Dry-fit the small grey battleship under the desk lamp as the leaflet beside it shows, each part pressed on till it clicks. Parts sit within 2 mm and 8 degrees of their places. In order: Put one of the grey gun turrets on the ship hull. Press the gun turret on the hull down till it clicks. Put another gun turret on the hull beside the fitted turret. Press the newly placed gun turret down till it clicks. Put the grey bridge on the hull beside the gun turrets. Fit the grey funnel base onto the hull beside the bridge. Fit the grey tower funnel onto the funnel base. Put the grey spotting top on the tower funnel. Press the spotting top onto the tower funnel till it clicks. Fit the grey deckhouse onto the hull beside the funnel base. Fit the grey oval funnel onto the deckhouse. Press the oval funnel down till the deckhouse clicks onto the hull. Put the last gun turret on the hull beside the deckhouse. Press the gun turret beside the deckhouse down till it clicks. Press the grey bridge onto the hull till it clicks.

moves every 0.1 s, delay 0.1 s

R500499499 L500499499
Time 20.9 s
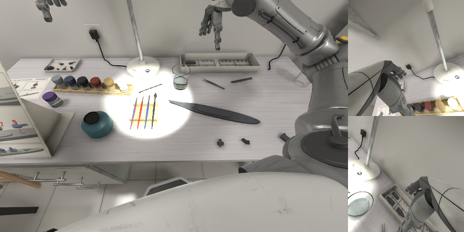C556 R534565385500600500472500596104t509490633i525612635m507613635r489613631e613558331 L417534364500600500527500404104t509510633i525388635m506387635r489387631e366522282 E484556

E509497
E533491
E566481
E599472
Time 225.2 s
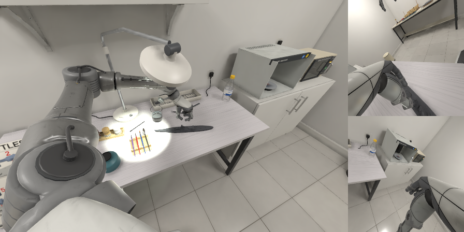C542 R639569299500600500557500582104t509490633i525612635m507613635r489613631e648563203 L514631388500600500405500530003t517463623i519435623m507453580r489457571e417556358 E534541

B491505499
B480512498
B468519498
B458524497
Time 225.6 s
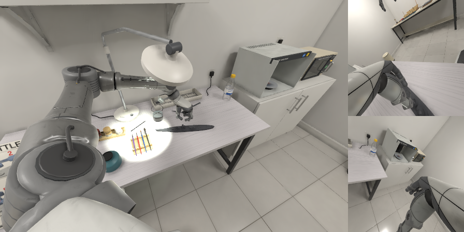C542 R638570298499600500557501582104t509490633i525612635m507613635r489613631e646563202 L513631388499600500405499530003t517463623i519435623m507453580r489457571e415556357 E534541

B451528497
B448530496
B447530496
B450528496
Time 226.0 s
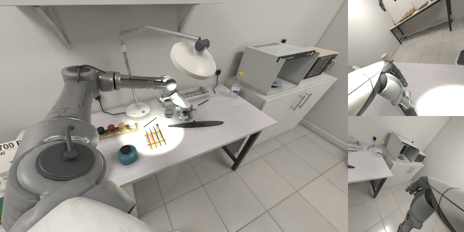C542 R639569299500600500557500582104t509490633i525612635m507613635r489613631e648563203 L513630388500600500405500531003t517463623i519435623m507453580r489457571e417556358 E534541

B456525497
B465520498
B475514499
B487508499
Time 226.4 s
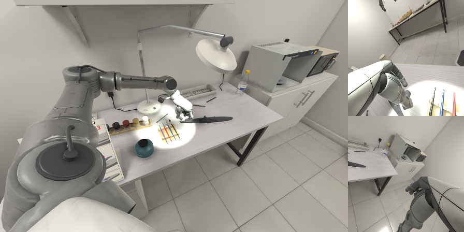C542 R639569299500600500557500582104t509490633i525612635m507613635r489613631e649563204 L514630389500600500405500531003t517463623i519435623m507453580r489457571e419557359 E534541

hold
hold
hold
hold
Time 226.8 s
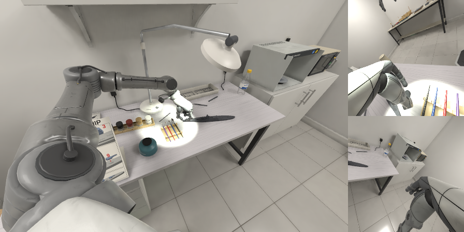C542 R639570299500600500557500582104t509490633i525612635m507613635r489613631e647563203 L514631389500600500405500531003t517463623i519435623m507453580r489457571e417556358 E534541

hold
hold
hold
hold
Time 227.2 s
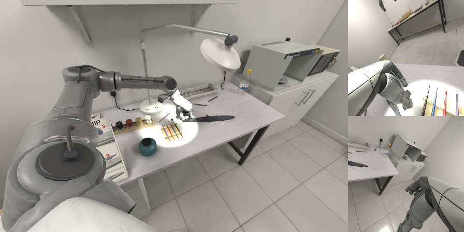C542 R639569299500600500557500582104t509490633i525612635m507613635r489613631e648563204 L514630389500600500405500530003t517463623i519435623m507453580r489457571e417556358 E534541

hold
L498498500500499500500
L491497504500494500500
L482496510500488500500
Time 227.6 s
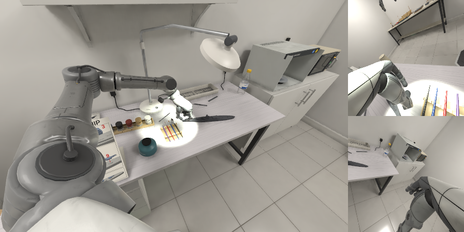C542 R639569299500600500557500582104t509490633i525612635m507613635r489613631e648563203 L513631389500600500405500530003t517463623i519435623m507453580r489457571e417556358 E534541

L471496517500480500500
L462496523500473500500
L456496527501468500500
L452496528501466500500
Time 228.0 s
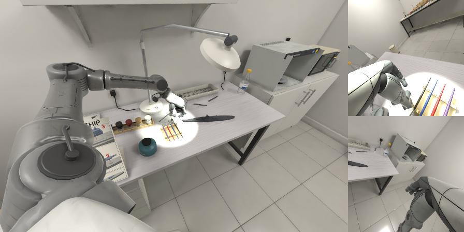C542 R639569299500600500557500582104t509490633i525612635m507613635r489613631e648563203 L502629396500600499400500502002t517463623i519435623m507453580r489457571e407552353 E534541

L452496527501465499500
L452498527500465500500
L452498526500465500500
L452499524501465500500
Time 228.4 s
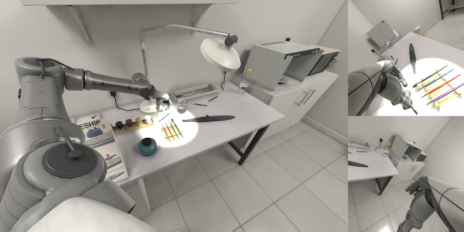C542 R639569299500600500557500582104t509490633i525612635m507613635r489613631e648563204 L482628409500600499412500452003t517463623i519435623m507453580r489457571e396545345 E534541

L452499522501464500500
L453499520501465501500
L452500518501465501500e493498493
L453500516501464501500e495499495
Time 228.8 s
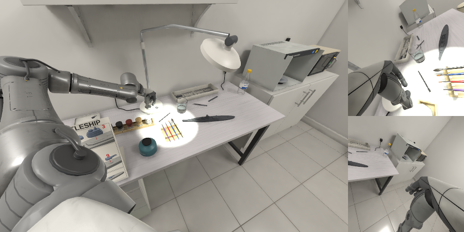C542 R639569299500600500557500582104t509490633i525612635m507613635r489613631e648563204 L461628419500600499449499414003t517463623i519435623m507453580r489457571e389543339 E534541

L453500514501464501500e496500496
L452502511501464501500
L452502508501465501500
L452501505500465501500
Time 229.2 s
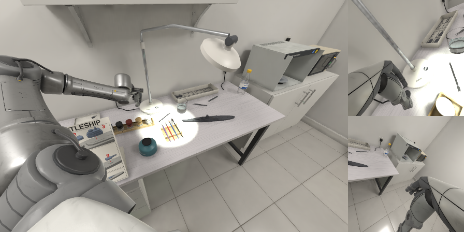C542 R639569299500600500557500582104t509490633i525612635m507613635r489613631e648563204 L440628425501600500500500400002t517463623i519435623m507453580r489457571e387542336 E534541

L453502502500465501500
L452503499500464501500
L452504496500464501500
L452504493500464501500
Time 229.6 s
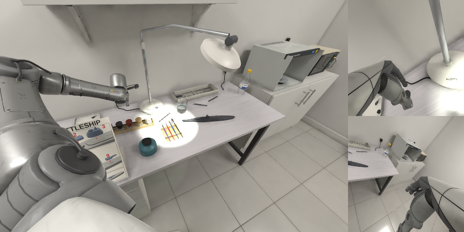C542 R639569299500600500557500582104t509490633i525612635m507613635r489613631e648563204 L420630427501600500550500413003t517463623i519435623m507453580r489457571e386543336 E534541

L452506488499464501500
L452507485499465501500
L452508481499465501500
L452510478499465501500e503504504
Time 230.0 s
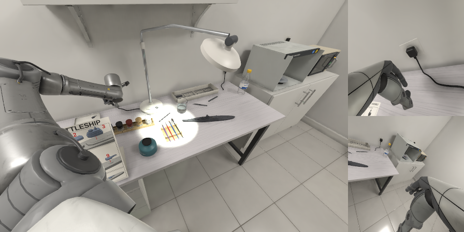C542 R639569299500600500557500582104t509490633i525612635m507613635r489613631e648563204 L399632424501600501587499451002t517463623i519435623m507453580r489457571e386544336 E534541

L452513474499465501500
L456515473499468501500
L465518475499474501500
L474520480499480501500
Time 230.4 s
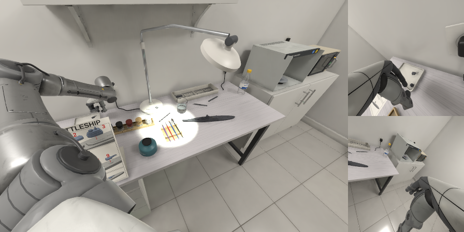C542 R639569299500600500557500582104t509490633i525612635m507613635r489613631e648563204 L378638414501600501600499499003t517463623i519435623m507453580r489457571e386545336 E534541

L485518487499488500500
L493513493499495500500
L499506496
hold
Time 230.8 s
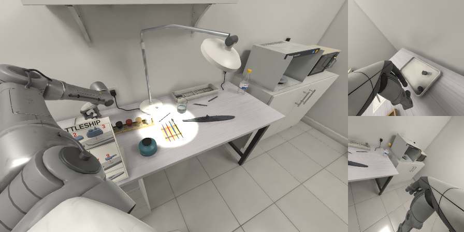C542 R639569299500600500557500582104t509490633i525612635m507613635r489613631e648563203 L370646409501600500598499519003t517463623i519435623m507453580r489457571e386549336 E534541

hold
hold
L500499499
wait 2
L500498499
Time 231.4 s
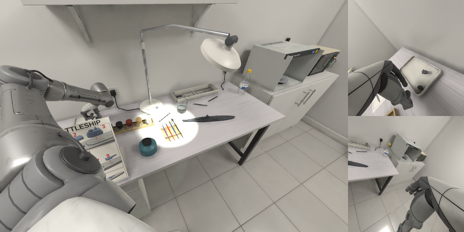C542 R639569299500600500557500582104t509490633i525612635m507613635r489613631e648563204 L370646408500600500598500519003t517463623i519435623m507453580r489457571e386549337 E534541

hold
L501497499
hold
hold
L500499499
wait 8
L499500501501500498500
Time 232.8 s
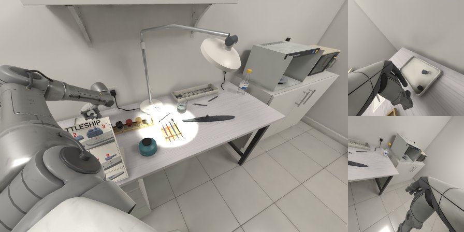C542 R639569299500600500557500582104t509490633i525612635m507613635r489613631e648563204 L370646408500600500598500519003t517463623i519435623m507453580r489457571e386549337 E534541

L497502505501500496500
L496505508501500494500
L495507510502500493500
L495509510502500493500
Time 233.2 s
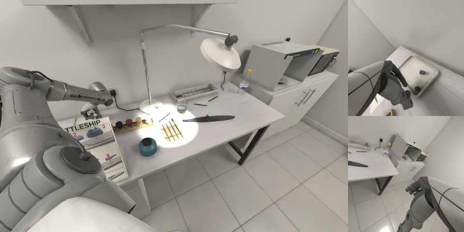C542 R639569299500600500557500582104t509490633i525612635m507613635r489613631e648563204 L369648411507600501598493519003t517463623i519435623m507453580r489457571e387552338 E534541

L496509507502500494500
L498508504
L499507501
L500505499500500500500
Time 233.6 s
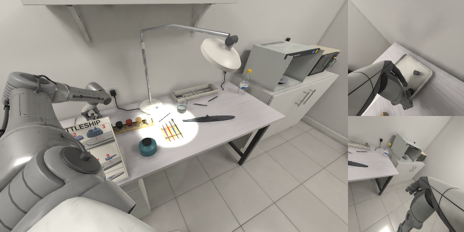C542 R639569299500600500557500582104t509490633i525612635m507613635r489613631e648563203 L368652415514599503597485519003t517463623i519435623m507453580r489457571e388555338 E534541

L500504498
hold
hold
L501498499t501498500i500501500
